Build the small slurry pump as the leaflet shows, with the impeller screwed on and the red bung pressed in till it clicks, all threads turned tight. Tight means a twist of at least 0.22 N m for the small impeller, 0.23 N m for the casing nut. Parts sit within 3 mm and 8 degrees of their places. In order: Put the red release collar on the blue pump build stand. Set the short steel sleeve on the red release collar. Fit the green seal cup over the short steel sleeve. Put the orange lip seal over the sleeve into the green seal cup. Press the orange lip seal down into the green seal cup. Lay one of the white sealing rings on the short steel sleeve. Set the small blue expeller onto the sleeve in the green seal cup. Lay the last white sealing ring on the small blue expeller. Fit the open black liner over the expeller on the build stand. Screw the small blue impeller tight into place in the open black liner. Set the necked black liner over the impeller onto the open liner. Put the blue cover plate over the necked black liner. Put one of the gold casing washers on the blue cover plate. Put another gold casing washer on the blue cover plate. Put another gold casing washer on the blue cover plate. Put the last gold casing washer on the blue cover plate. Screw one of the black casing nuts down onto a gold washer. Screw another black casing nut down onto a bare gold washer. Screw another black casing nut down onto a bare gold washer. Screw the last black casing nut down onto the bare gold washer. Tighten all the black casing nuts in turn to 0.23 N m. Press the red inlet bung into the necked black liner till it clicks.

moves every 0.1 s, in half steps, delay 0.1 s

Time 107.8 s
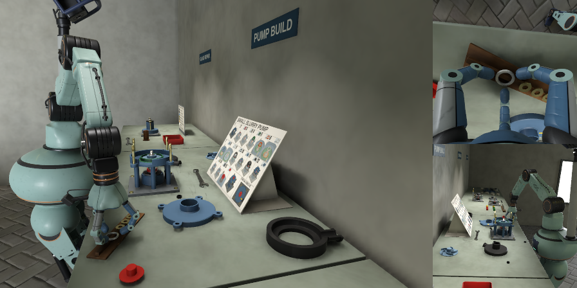C513 R431599406500600500515500599041t500472633i525515633m475514633e396479462

hold
hold
hold
Rt500505500i496497500m505498500
hold
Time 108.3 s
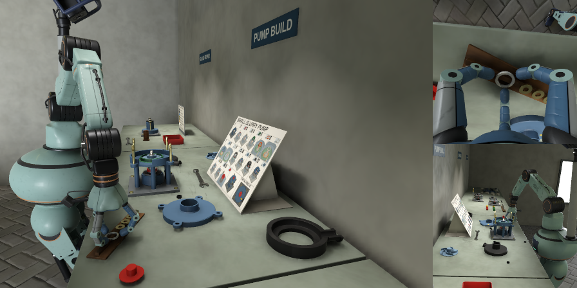C513 R431600406500600500515500599040t500473633i524514633m476514633e396479462

Ri496497500m505497500
Rt500503500i495498500m504497500
Ri495498500m504497500
Rt500498500i499500500m501499500
Rt500500499i497498498m504498498
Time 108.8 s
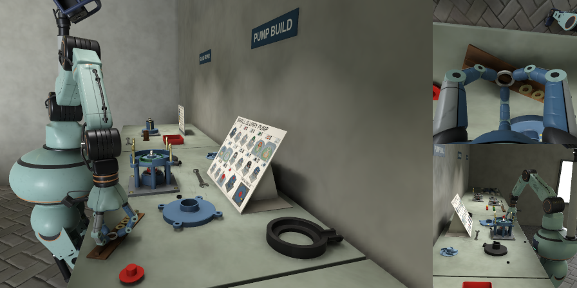C513 R431600406500600500515500599030t500477633i520511633m480511633e396479462

Rt500502498i496498497m505497497
Rm505498497
Rt500504499i495498498m505497498
hold
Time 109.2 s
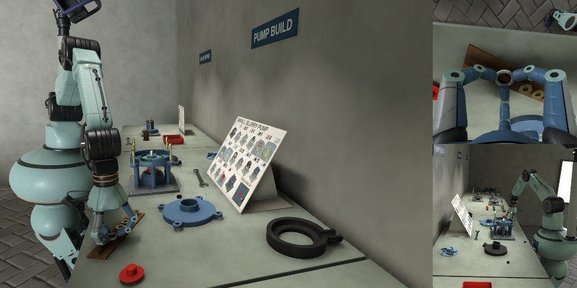C513 R431600406500600500515500599029t500476632i519511632m482511632e396479462

hold
R500496500i495497498
R500488500
R501478502
R503466505
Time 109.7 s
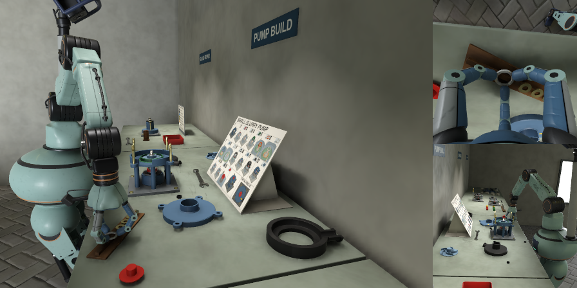C513 R431598407500600500515500599028t500476633i519511633m482510633e395478463

R507450521
R516438539500502500500
R522438562
R531440580500502500500
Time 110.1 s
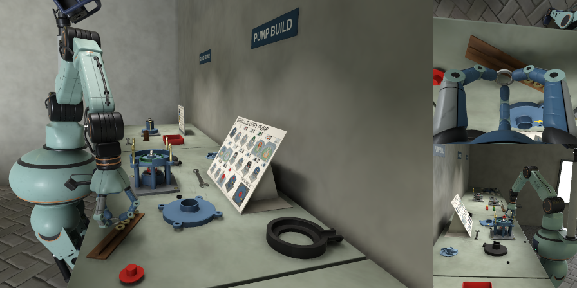C513 R433586413500600500516500599028t500476633i519511633m482510633e394468471

R532448589
R532454593503502501500
R527458596503502501500
R520460599501502502500
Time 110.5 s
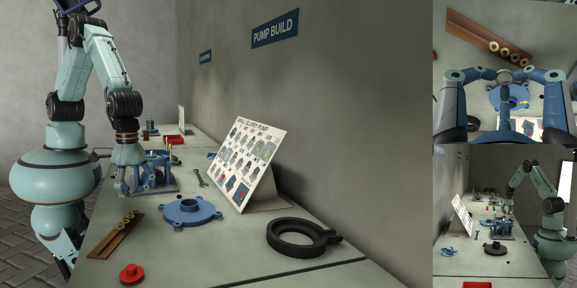C513 R440576430500600499517500598028t500476633i519511633m482510633e395459482

R512460601500502500500
R507462600502504499500
R501464601
R494466602503502501500
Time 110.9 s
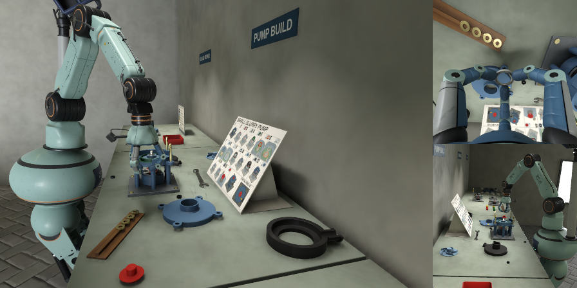C513 R443566454500600499520501598028t500476633i519511633m482510633e390447500

R489468604
R486468603503502501500
R482470603
R479474602501502502500
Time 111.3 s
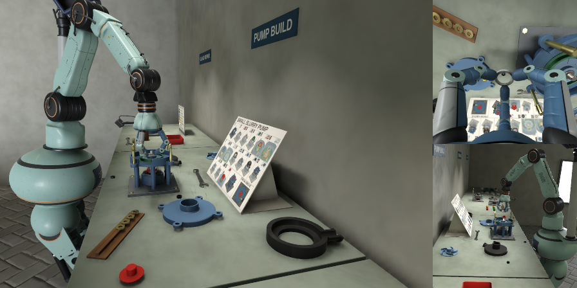C513 R441559477500600499521501598028t500476633i519511633m482510633e382439513

R478480605500502500500
R480490604502502499500
R481514597503504501500
R484536580
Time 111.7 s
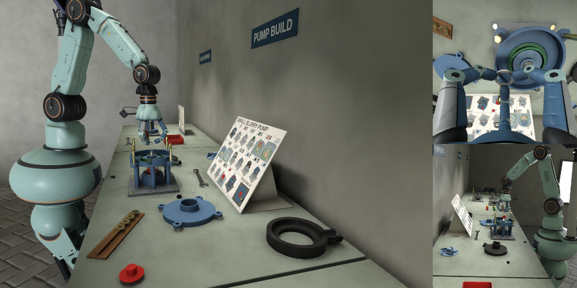C513 R436556500500600499523501597028t500476633i519511633m482510633e374436522

R492548550
R497550521
R498540505
R500524500
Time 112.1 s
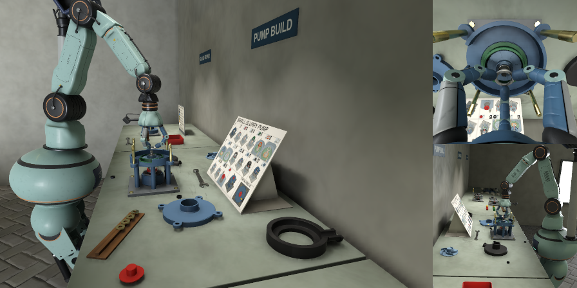C513 R435566509499600499524501597028t500476633i519511633m482510633e380438523

Rt500504497m503497497
R500502500
hold
hold
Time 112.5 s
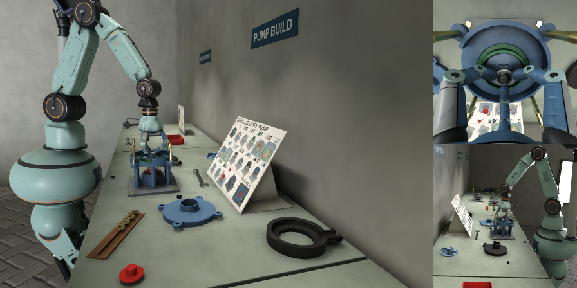C513 R435568509500600500524500597029t500476632i519511633m482510633e381438523

hold
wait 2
R501502497
R500506496
R500506496
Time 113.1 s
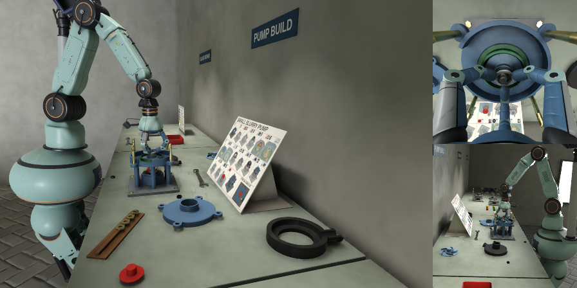C513 R435568509500600500524500597029t500477632i519511633m481510632e381438523

R501504497
R500504500
R500506500
R500508500
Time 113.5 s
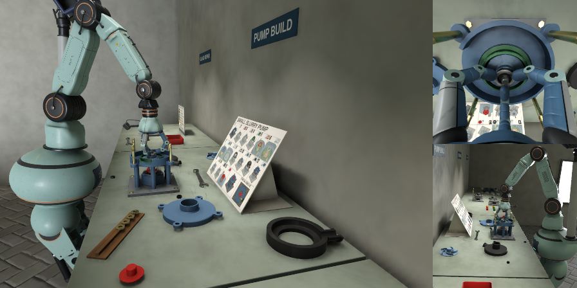C513 R435570509500600500524500597029t500477632i519511633m481510632e382439522

R500506500
R500504500
hold
R500502500
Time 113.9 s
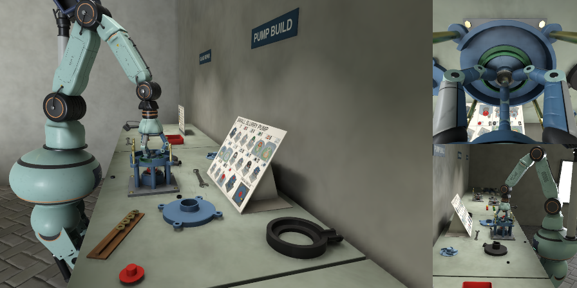C513 R435571509500600500524500597029t500477632i519511633m481510632e383439522

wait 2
Rt500502499i498498499m502499500
Rt500501500i499500500m501500500
Rt500498500i502501500m498501500
Rt500495500i504502500m496502500
hold
Rt500497500i503502500m496502500
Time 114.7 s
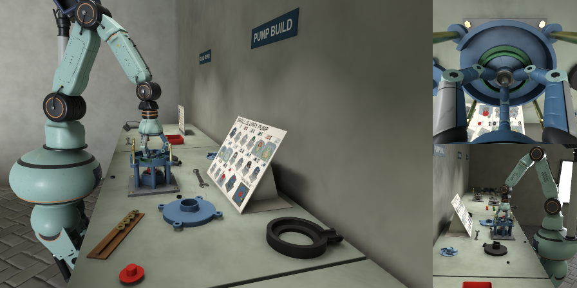C513 R435571509500600500524500597035t500473632i522512633m479512632e383439522

Rm498502500
Rt500501500i501501500
hold
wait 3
R500496500
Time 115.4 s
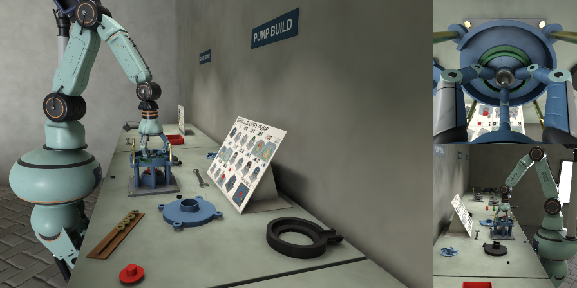C513 R435571509500600500524500597038t500473632i524514633m477513632e383439522

R500492500
R500486500
R500478500
R500466500
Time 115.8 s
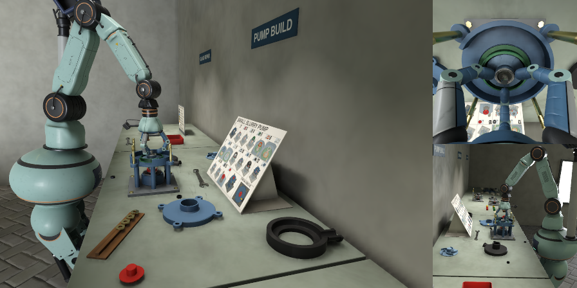C513 R435568509500600500524500597038t500473632i524514633m477513632e380438523

R500452500
R500442500
R498438501
R500446500
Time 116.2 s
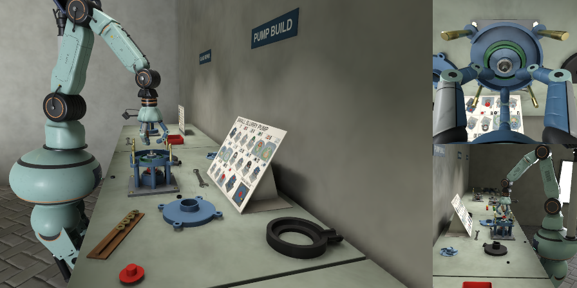C513 R435555509500600500524500597038t500473632i524514633m477513632e371435524

R500462500502500499500
R500480500
R500492500
hold
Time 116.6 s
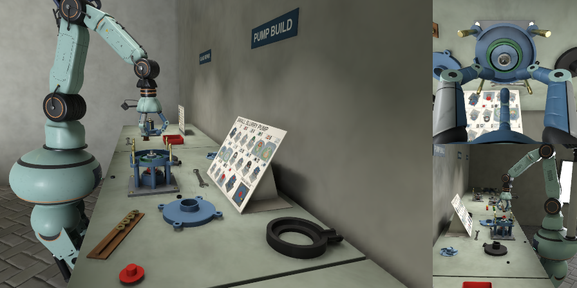C513 R435550509500600500524500597038t500473632i524514633m477513632e368433525

hold
hold
B500498500
B500495500
B500492500
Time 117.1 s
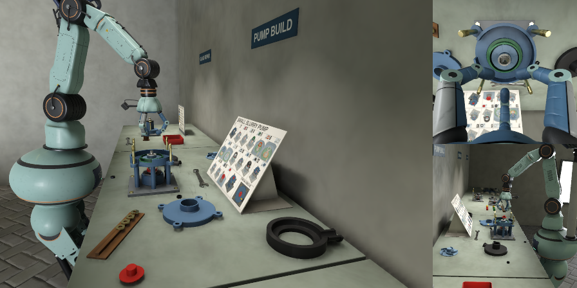C513 R435550508500600500524500597038t500473632i524514633m477513632e368434524

B500489500
B499486500
B499484500
B499481500
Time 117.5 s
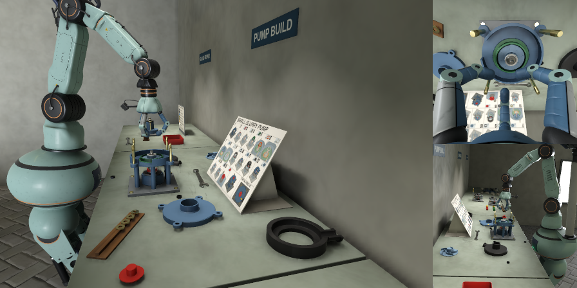C513 R436550503500600500524500597038t500473632i524514633m477513632e369434521

B500479500
B500477500
B499475500
B499473500
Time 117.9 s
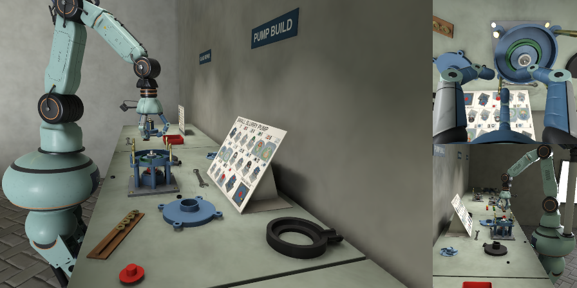C513 R439550493500600500524500597038t500473632i524514633m477513632e372434509

B499471500
B499470500
B499468500
B499466500
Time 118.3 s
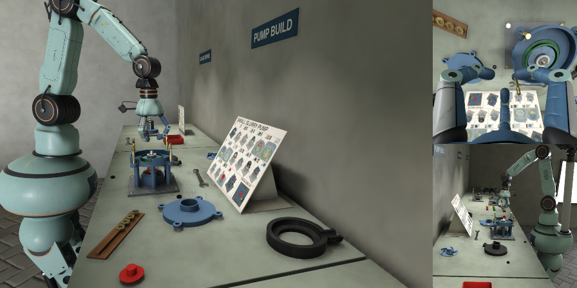C513 R442550480500600500524500597038t500473632i524514633m477513632e375434496

B499464501
B499463501
B499462500
B499462500
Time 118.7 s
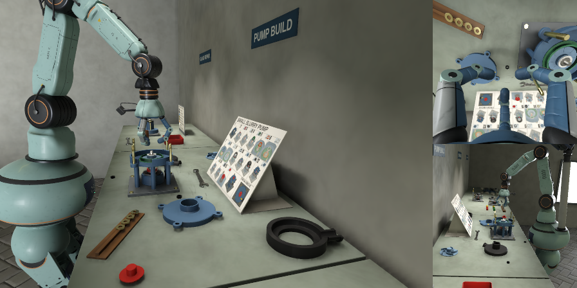C513 R446550464500600500524500597038t500473632i524514633m477513632e379434480

B499462500
B498461500
B498460500
B499460500
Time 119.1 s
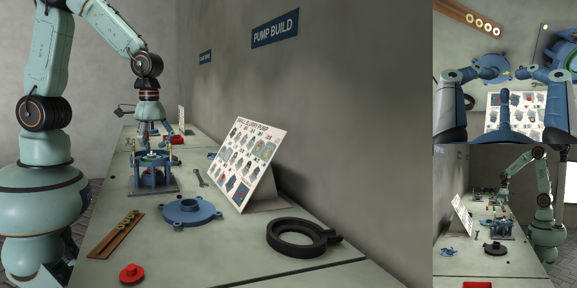C513 R450550450500600500524500597038t500473632i524514633m477513632e382434468

B499461500
B499461500
B499462500
B499462500
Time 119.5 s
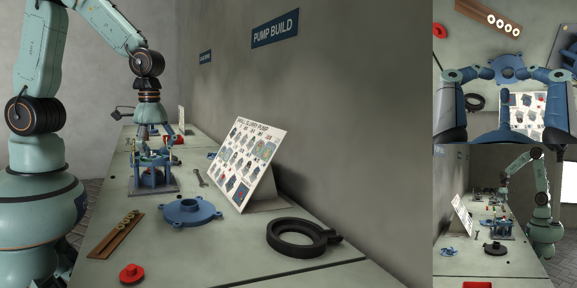C513 R454550433500600500524500597038t500473632i524514633m477513632e386434451

B499463500
B499464500
B499466500
B499467501
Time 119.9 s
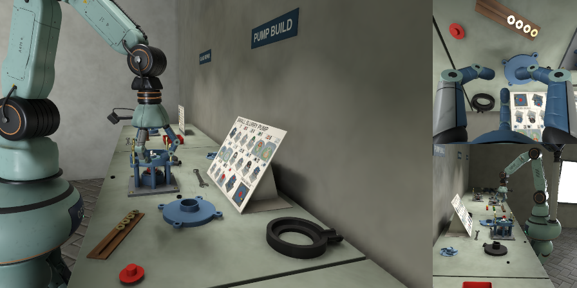C513 R459550415500600500524500597038t500473632i524514633m477513632e391434432

B499468501
B499470500
B499472500
B499475500
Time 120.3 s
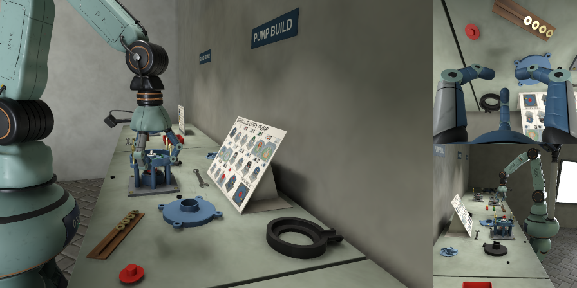C513 R462550402500600500523500597038t500473632i524514633m477513632e395434419

B499477500
B499478500
B500480500
B500483500
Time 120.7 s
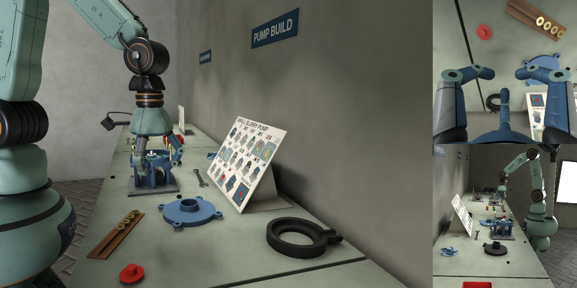C513 R464550393500600500523500597038t500473632i524514633m477513632e397434409

B499486500
B499489500
B500491500
B500494500
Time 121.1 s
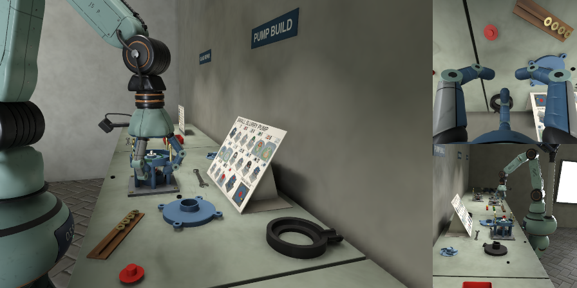C513 R465550388500600500523500597038t500473632i524514633m477513632e398434404

B500496500
hold
hold
hold
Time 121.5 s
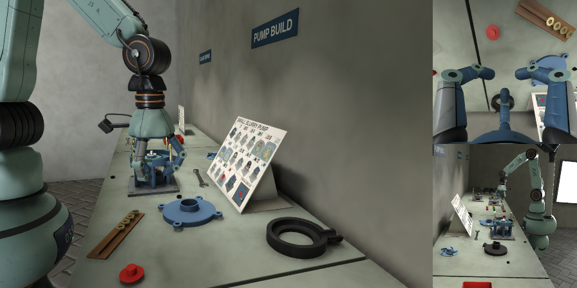C513 R466550387500600500523500597038t500473632i524514633m477513632e399434403

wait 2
Rt500498501i502501501m498501501
Rt500482508i515509509m485509509
Rt500453509i541524511m459524511
Rt500435501i559534502m441534502
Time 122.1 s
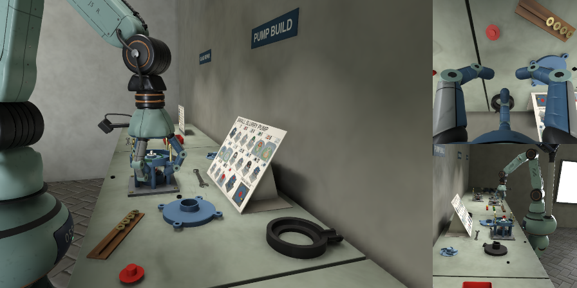C513 R466550387500600500523500597055t500464637i531518638m470518638e399434403

Rt500437487i558533487m442534487
hold
Rt500481489
Rm494503495
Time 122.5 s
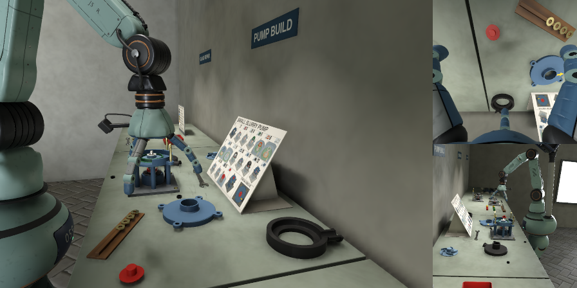C513 R466550387500600500523500597142t500394629i592553632m408554631e399434403

hold
R504502500t500511509i490495507m509494507
R515504504t500512510i489494508m511493509
R531510510500498500500t500511509
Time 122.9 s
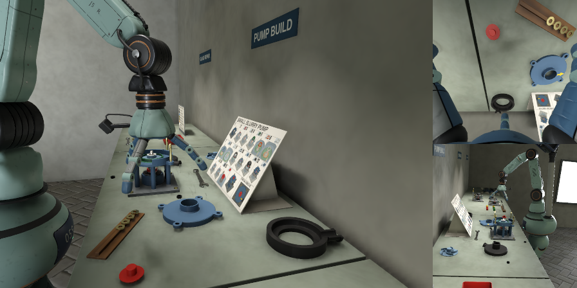C513 R467550387500600500523500597142t500399634i588551634m411551634e400434403

R549516515500494500500t500501500i496498502m504498502
R568522519500490500500t500502501i498499501m502499501
R585528522500488500500
R594532527500488500500
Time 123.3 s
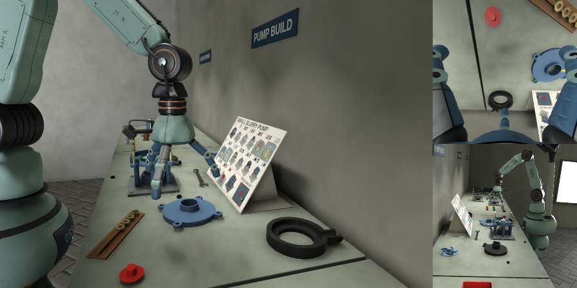C513 R481555391499600500517500599142t500403636i584549637m416548637e413439402

R597532528501486497500
R597532528501486497500
R599532527499486498500
R596532526499488498500
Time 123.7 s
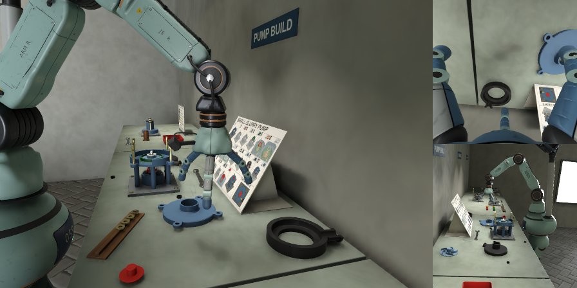C513 R503562397499600500507500600142t500404637i583548637m416548637e432450403

R599532527501488497500
R599532527502486499500
R597532528502486499500
R597534528499486498500
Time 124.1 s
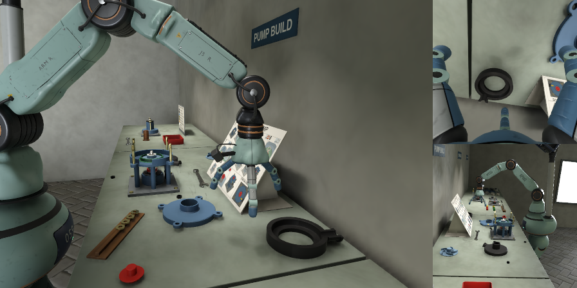C513 R524570403499600501497499600142t500404637i583548637m416548637e448465405

R596536526499486498500
R594540527501486497500
R588544523501488497500
R575548520501490497500
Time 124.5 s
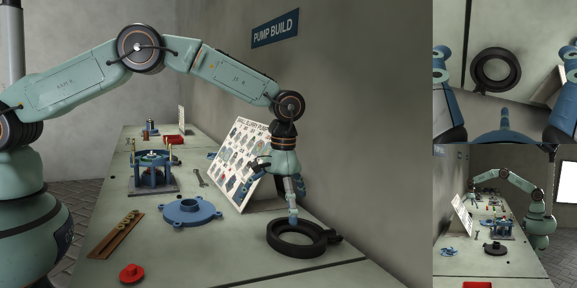C513 R544578408499600500487500599142t500404637i583548637m416548637e462489407

R551548514501492497500
R528540507
R512528503499498498500
R504518500
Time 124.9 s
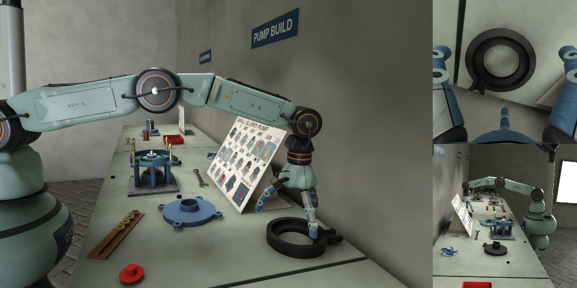C513 R551587410499600500483500599142t500404637i583548637m416548637e466504408

R500508500
hold
hold
hold
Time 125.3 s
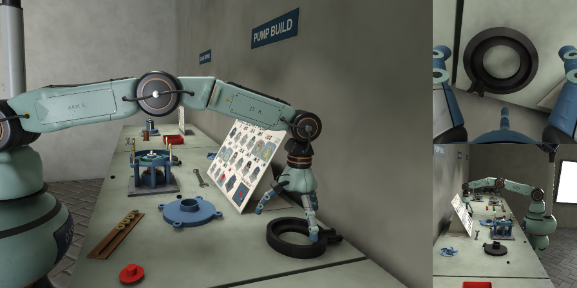C513 R552588410500600500483500599142t500404637i583548637m416548637e467506408

hold
R504508494
R508516488
R507528490502498499500
R502536495
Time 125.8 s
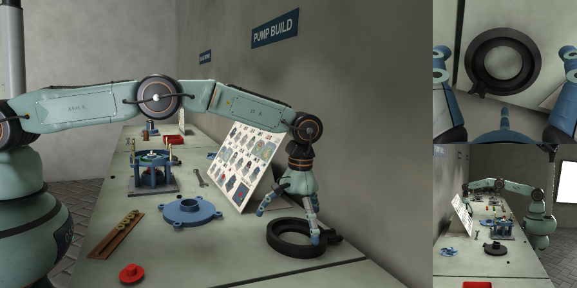C513 R553590408500600500483500598142t500404637i583548637m416548637e468510407

R499530498
R500518500
R500508500
R500502500
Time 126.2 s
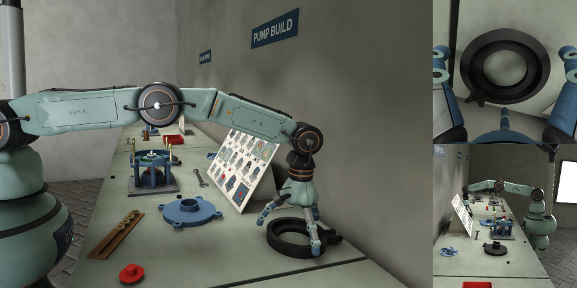C513 R553596408500600501482499598142t500404637i583548637m416548637e468512407

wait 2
Rt500504504i496497504m506497505
Rt500510507i491494507m511494508
Rt500511507i491494507m511494508
Rt500512506i490494507m512493506
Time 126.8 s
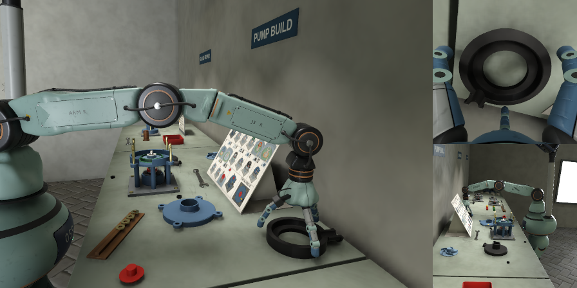C513 R553596408500600501482499598142t500410642i579545641m422545642e468512407

Rt500509504i491495504m511494503
Rt500507502i491495502m501500500
Rt500497498i496498502m503498502
Rt500503501i489494505m512493506
